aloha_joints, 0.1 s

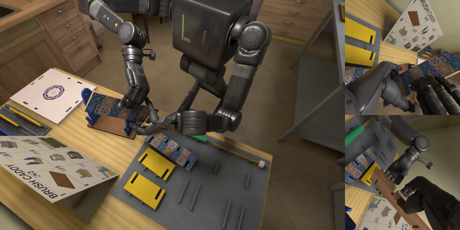R joints 105 28 -97 115 53 -50 6, 479 35 281, 69 -6 -72, 9 100 0, 2, tips 17 38 123, 20 57 126, 4 53 125, -13 49 121, -28 51 109. L joints 29 13 -4 108 67 -91 89, 465 57 235, -14 -99 -7, -70 5 71, 96, tips 15 11 123, 21 -105 125, 4 -105 126, -12 -106 122, -28 -101 104. Torso joints 346. Base. Camera 637 382 720, -42 -39 -82, -67 74 -1
[0.503, 0.223, -0.072, 1.889, 1.167, -1.584, 1.559, 1.00, 0.015, 0.011, 0.123, 0.021, -0.105, 0.125, 0.004, -0.105, 0.126, -0.012, -0.106, 0.122, -0.028, -0.101, 0.104, 1.832, 0.483, -1.698, 2.009, 0.928, -0.864, 0.111, 0.02, 0.017, 0.038, 0.123, 0.020, 0.057, 0.126, 0.004, 0.053, 0.125, -0.013, 0.049, 0.121, -0.028, 0.051, 0.109, 0.346, 0.000, 0.000, 0.000]

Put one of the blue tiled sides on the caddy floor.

[0.526, 0.286, -0.012, 1.833, 1.246, -1.623, 1.503, 1.00, 0.015, 0.011, 0.123, 0.021, -0.104, 0.124, 0.004, -0.105, 0.126, -0.012, -0.106, 0.122, -0.028, -0.104, 0.102, 1.833, 0.482, -1.698, 2.008, 0.928, -0.864, 0.111, 0.00, 0.019, 0.075, 0.102, 0.019, 0.030, 0.112, 0.005, 0.042, 0.119, -0.012, 0.046, 0.120, -0.028, 0.051, 0.109, 0.346, 0.000, 0.000, 0.000]
